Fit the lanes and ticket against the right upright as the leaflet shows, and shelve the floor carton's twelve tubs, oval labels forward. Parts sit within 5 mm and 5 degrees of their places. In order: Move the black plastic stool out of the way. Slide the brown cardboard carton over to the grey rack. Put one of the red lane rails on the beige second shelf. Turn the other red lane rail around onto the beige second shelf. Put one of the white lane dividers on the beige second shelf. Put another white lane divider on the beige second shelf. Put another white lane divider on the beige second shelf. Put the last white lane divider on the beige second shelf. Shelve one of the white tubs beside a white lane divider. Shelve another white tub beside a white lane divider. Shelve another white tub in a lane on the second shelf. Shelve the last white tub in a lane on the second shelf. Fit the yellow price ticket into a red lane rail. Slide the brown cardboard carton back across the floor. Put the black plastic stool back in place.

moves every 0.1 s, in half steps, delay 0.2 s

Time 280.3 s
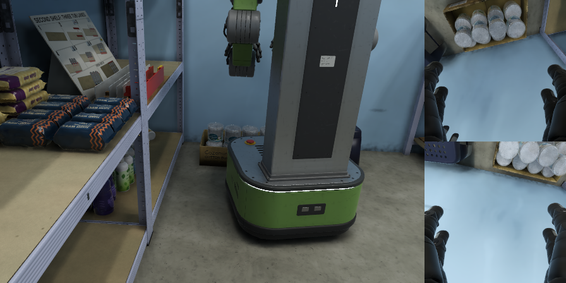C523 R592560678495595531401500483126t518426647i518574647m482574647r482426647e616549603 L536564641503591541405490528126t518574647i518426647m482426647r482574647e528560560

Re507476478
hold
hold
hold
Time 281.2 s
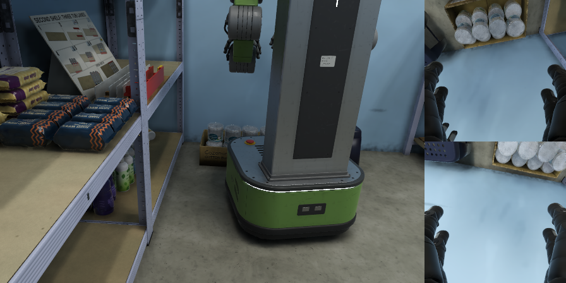C523 R591558680495595532401500484126t518426647i518574647m482574647r482426647e615548605 L534562640503591542404492525126t518574647i518426647m482426647r482574647e528557558

B503497541
B503497548
B503497555
B503497561
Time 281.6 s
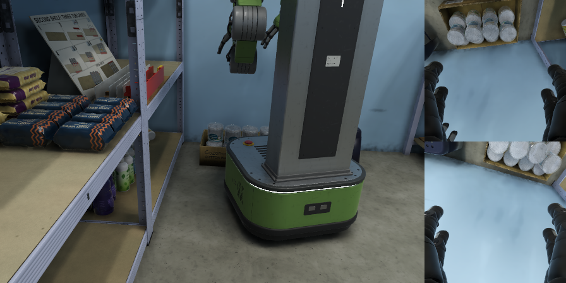C523 R579558681492595531403500475126t518426647i518574647m482574647r482426647e610548609 L526562636499591542402492516126t518574647i518426647m482426647r482574647e528557554

B503496566
B504496570
B504496574
B504496578
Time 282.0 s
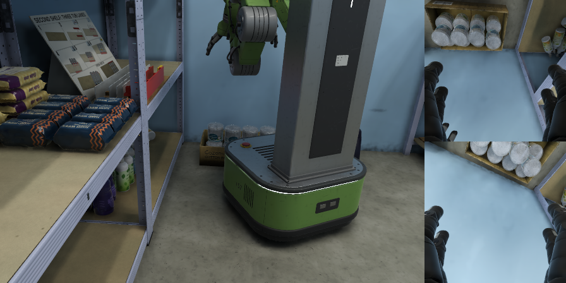C523 R557558680486595529409500458126t518426647i518574647m482574647r482426647e600548615 L513562627492591541400492498126t518574647i518426647m482426647r482574647e529557546

B505495582
B505495583
B505495585
B505496585
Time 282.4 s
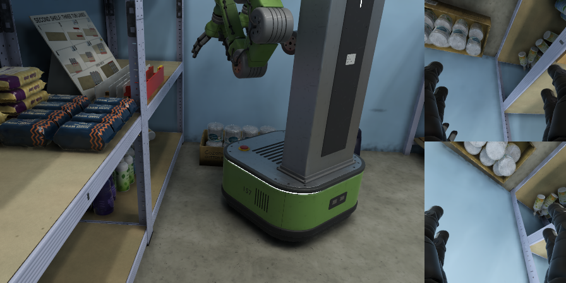C523 R529558674480595526421500438126t518426647i518574647m482574647r482426647e586548620 L498562612482591538403492475126t518574647i518426647m482426647r482574647e533557536

B505495585
B504495584
B504495583
B504496580
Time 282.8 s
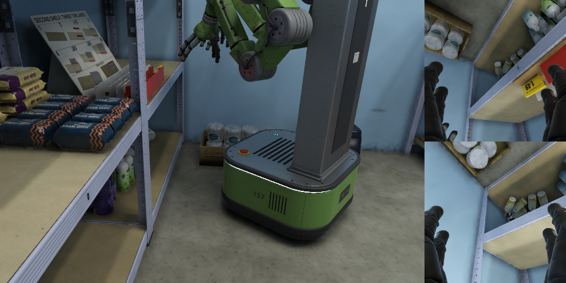C523 R501558660474595520439500421126t518426647i518574647m482574647r482426647e570548622 L487562592474591532413492452126t518574647i518426647m482426647r482574647e539557528

B505496577
B504496573
B504496569
R503498500 B503496564
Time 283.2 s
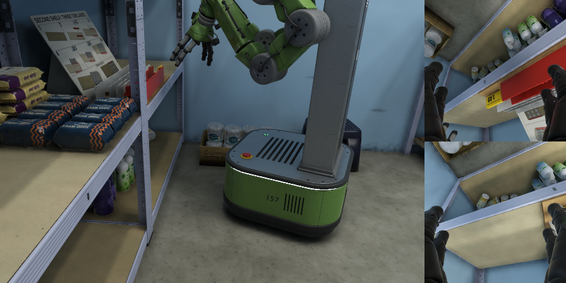C523 R478558640471595513460500408126t518426647i518574647m482574647r482426647e554548619 L481562571467591525427492433126t518574647i518426647m482426647r482574647e547557520

B503497558
B503497551
B503497545
B502498538
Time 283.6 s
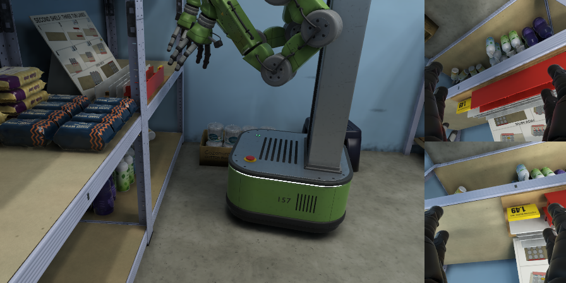C523 R464558621469595507478500402126t518426647i518574647m482574647r482426647e543548615 L480562553462591518441492420126t518574647i518426647m482426647r482574647e554557516

B502499531
B501499523
B501499515
B500499507
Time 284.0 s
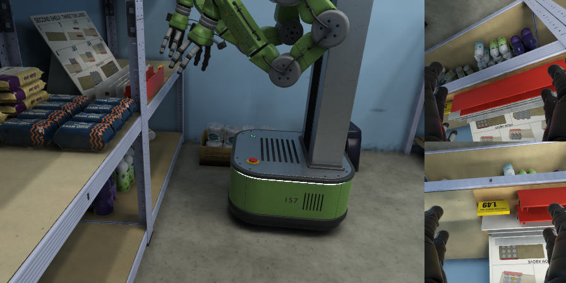C523 R457558608468595503490500401126t518426647i518574647m482574647r482426647e536548611 L481562542460591514451492413126t518574647i518426647m482426647r482574647e559557515

hold
hold
hold
R489502466499500494500
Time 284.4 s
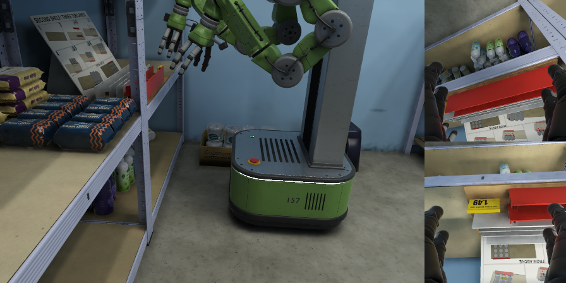C523 R456558604468595502493500400126t518426647i518574647m482574647r482426647e535548610 L481562540460591512453492412126t518574647i518426647m482426647r482574647e560557514

R476504430500500487500
R465506399499500482500
R460508382497498478500
R457508373496498476500
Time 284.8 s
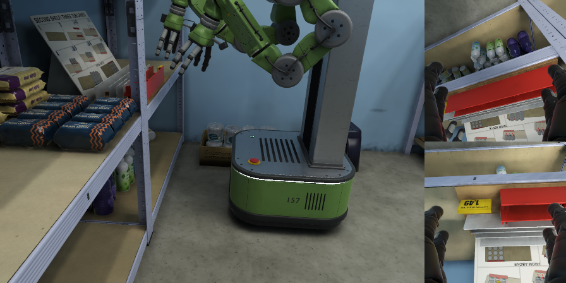C523 R454559597472596502493500400126t518426647i518574647m482574647r482426647e531545608 L481562540460591512453491412126t518574647i518426647m482426647r482574647e560557514

R457506376497500478500
R463506388498500480500
R470504405497498485500
R477502432496498489500
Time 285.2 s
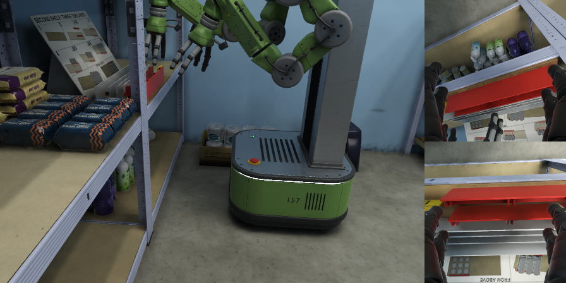C523 R445561572490600502493501400126t518426647i518574647m482574647r482426647e516533595 L481562540460591512453491412126t518574647i518426647m482426647r482574647e560557514

R484500455496500495500
R494500478
Re509464502
Re511462509
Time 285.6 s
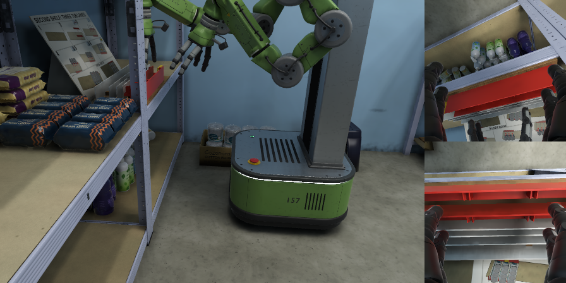C523 R440562556501600501494501400126t518426647i518574647m482574647r482426647e505526586 L481562540460591512453491412126t518574647i518426647m482426647r482574647e560557514

Re509460507
R500498500
hold
R502500501
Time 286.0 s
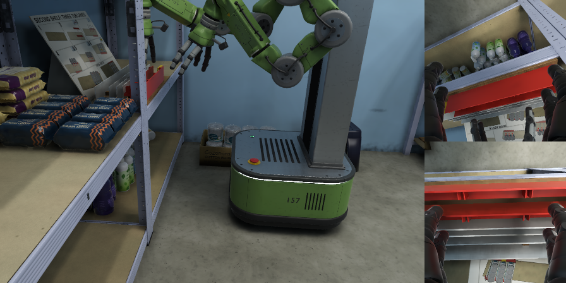C523 R440562555500600500494500400126t518426647i518574647m482574647r482426647e505527586 L481562540460591513453492412126t518574647i518426647m482426647r482574647e560557514

R502516501498498499500
R503534500e503520502
R503542500e508522503
R503540500e508522503
R503532500e508518503
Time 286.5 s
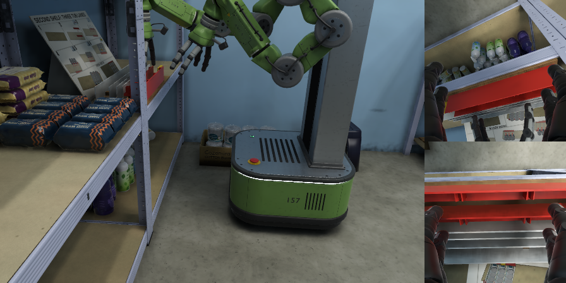C523 R440566555501600500494500400126t518426647i518574647m482574647r482426647e505529586 L481562540460591513453492412126t518574647i518426647m482426647r482574647e560557514

R502524501e508512503
R502516501
R502508501
hold
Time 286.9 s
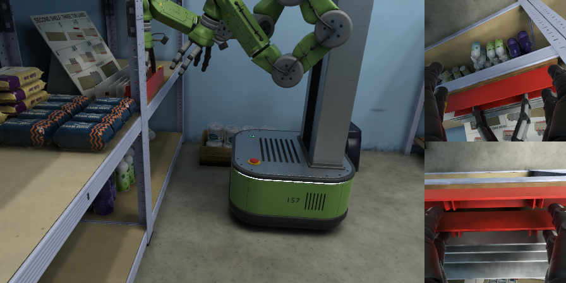C523 R440573555501600500494500400126t518426647i518574647m482574647r482426647e507533587 L481562540460591513453492412126t518574647i518426647m482426647r482574647e560557514

hold
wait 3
R502496501
hold
hold
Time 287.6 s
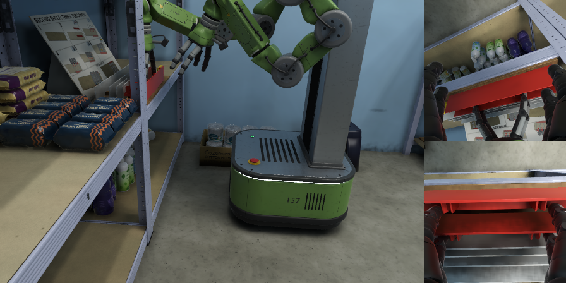C523 R440574555500600500494500400126t518426647i518574647m482574647r482426647e507534587 L481562540460591513453492412126t518574647i518426647m482426647r482574647e560557514

hold
Rm500499500r500502500
Rm500495501r500506501
Rm500495501r500506501
Rm500494501r500507501
Rm500494501r500507501
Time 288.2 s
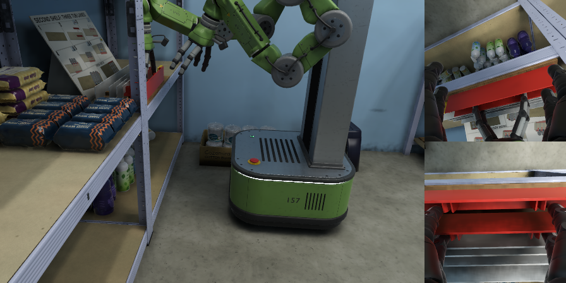C523 R440574555500600500494500400126t518426647i518574647m482571647r482430647e507533587 L481562540460591513453492412126t518574647i518426647m482426647r482574647e560557514

Rm500494501r500507501
Rm500494501r500509501
Rm500493501r500511502
hold
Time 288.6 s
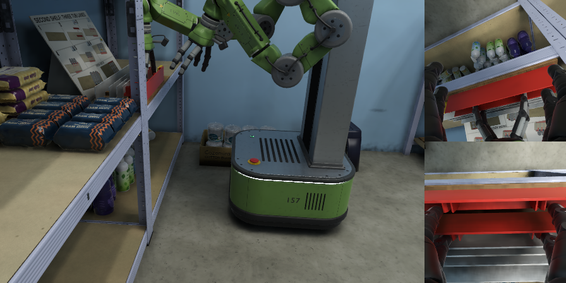C523 R440574555501600500494500400126t518426647i518574647m482567648r482434648e507533587 L481562540460591513453492412126t518574647i518426647m482426647r482574647e560557514

Rm500492502
hold
Rm500492502
R502492501
R502460501
R500426503499500502500
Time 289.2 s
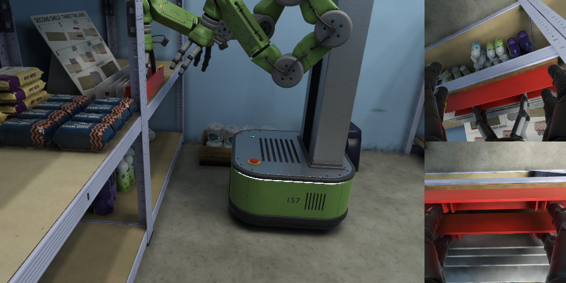C523 R440574555501600500494500400126t518426647i518574647m482568647r482436648e507533587 L481562540460591513453492412126t518574647i518426647m482426647r482574647e560557514

R501412518499500507500
R504426541499500512500
R503458578497502520500
R501484610497502530500
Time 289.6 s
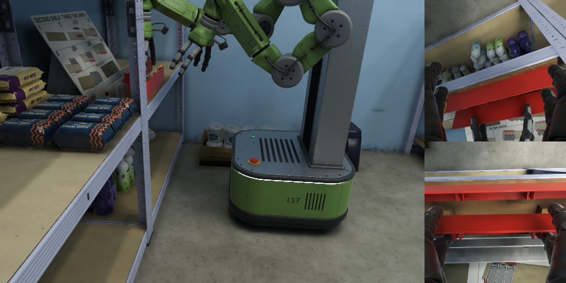C523 R440562556498600499494499400126t518426647i518574647m482568647r482436648e507526587 L481562540460591513453492412126t518574647i518426647m482426647r482574647e560557514

R503500629496502535500
R504502635496504538500
R503502636497504536500
R505502636497504533500
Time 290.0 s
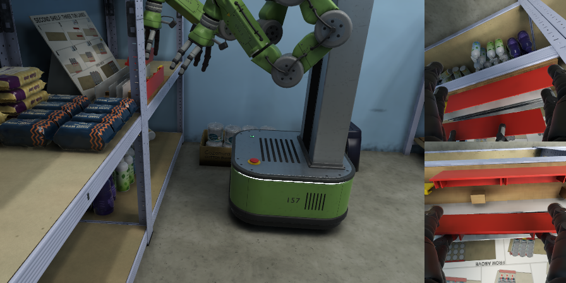C523 R440556577478597496494495400126t518426647i518574647m482568647r482436648e516535599 L481562540460591513453492412126t518574647i518426647m482426647r482574647e560557514

R512504634499502524500
R519504632500502513500
R528504631502500501500
R536506629505500491500
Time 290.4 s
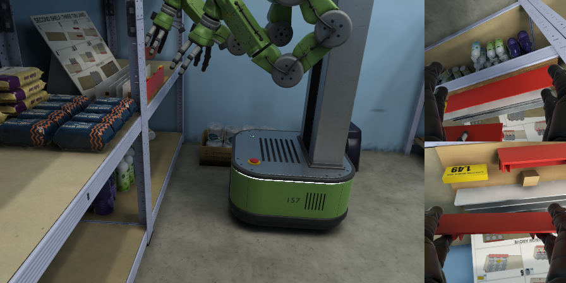C523 R440557606456589493494490401126t518426647i518574647m482568647r482436648e527550612 L481562540460591513453492412126t518574647i518426647m482426647r482574647e560557514

R545506624507500478500
R552506619509498466500
R553508617508498461500
R551512616508498461500
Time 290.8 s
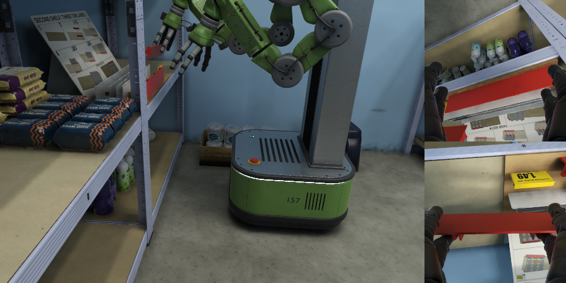C523 R447559633461592495494492401126t518426647i518574647m482568647r482436648e531548622 L481562540460591513453492412126t518574647i518426647m482426647r482574647e560557514

R545524608505498464500
R536534594505498468500
R523536568502500474500e481472528
R513530545502500484500e485480519 Le500500500
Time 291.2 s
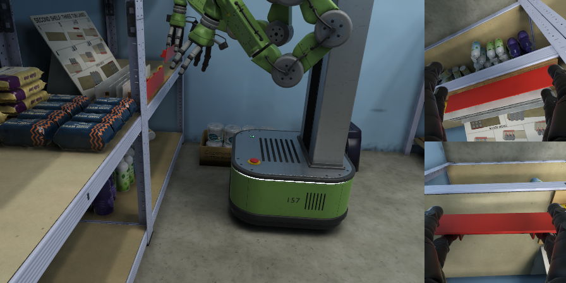C523 R458562658487599499495498400126t518426647i518574647m482568647r482436648e529534630 L481562540460591513453492412126t518574647i518426647m482426647r482574647e560557514

R506516522502500491500
R502504507
hold
hold
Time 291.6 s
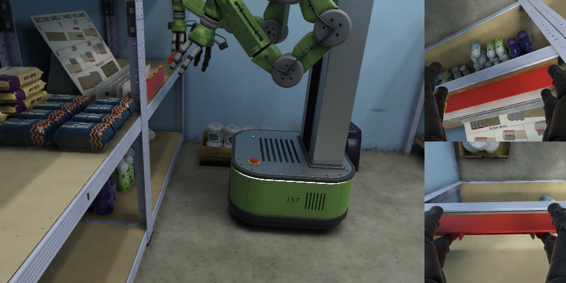C523 R461569669501600499495499400126t518426647i518574647m482568647r482436648e526529635 L481562540460591512453491412126t518574647i518426647m482426647r482574647e560557514

R501498498502500501500
hold
R500506500500500497500
R501520506500500490500
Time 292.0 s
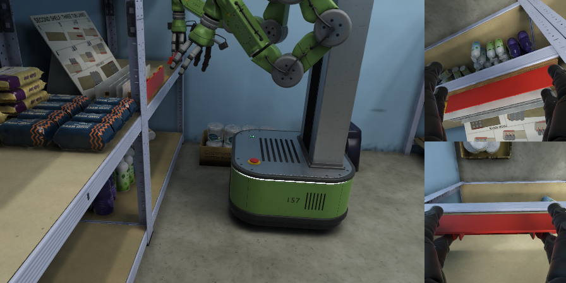C523 R461569670501600500495500400126t518426647i518574647m482568647r482436648e526530635 L481562540460591512453491412126t518574647i518426647m482426647r482574647e560557514

R501532506501500488500
R500536503
R502532501
R502528501
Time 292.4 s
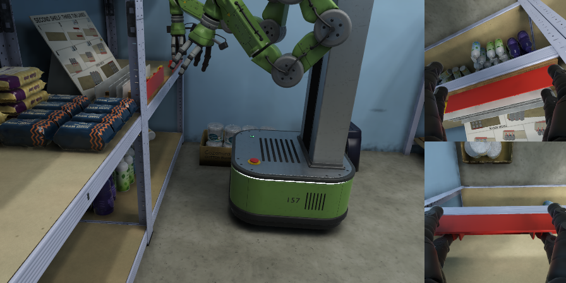C523 R462574671506600500495500400126t518426647i518574647m482568647r482436648e524530636 L481562540460591512453491412126t518574647i518426647m482426647r482574647e560557514

R499522502
R498514503
R498508503
R499506502
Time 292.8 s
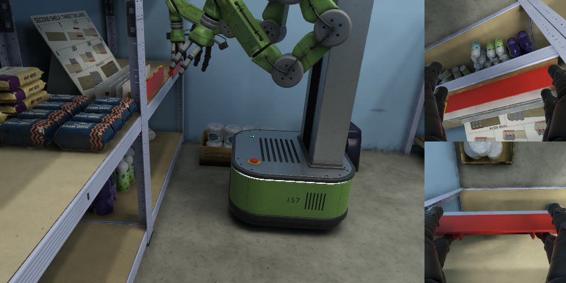C523 R461580671507600500495501400126t518426647i518574647m482568647r482436648e523535636 L481562540460591512453491412126t518574647i518426647m482426647r482574647e560557514

R500504500
hold
hold
hold
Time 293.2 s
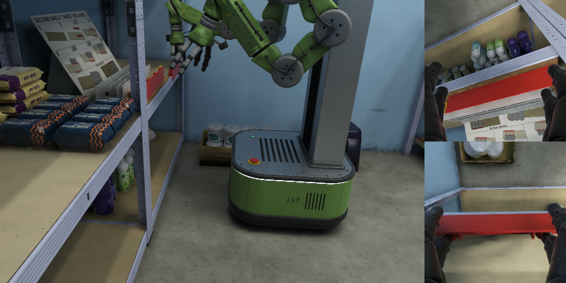C523 R461582672507600500495500400126t518426647i518574647m482568647r482436648e523536636 L481562540460591512453491412126t518574647i518426647m482426647r482574647e560557514

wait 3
Rm500499502r500502502
Rm500496503r500506504
Rm500494504
Rm500495503
Rm500498502r500502502
Rm500502500r500498501
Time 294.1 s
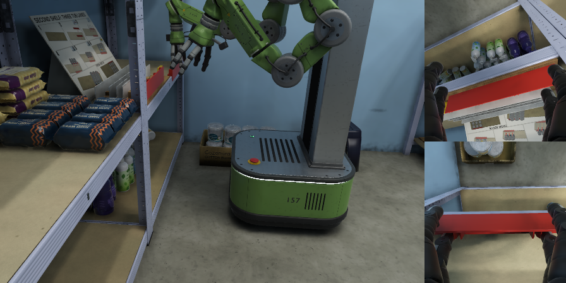C523 R461582672506600500495501400126t518426647i518574647m482569649r482435650e523536636 L481562540460591512453491412126t518574647i518426647m482426647r482574647e560557514

R501502498
Rm500506497r500491496
Rm500506496r500494496
Rr500494496
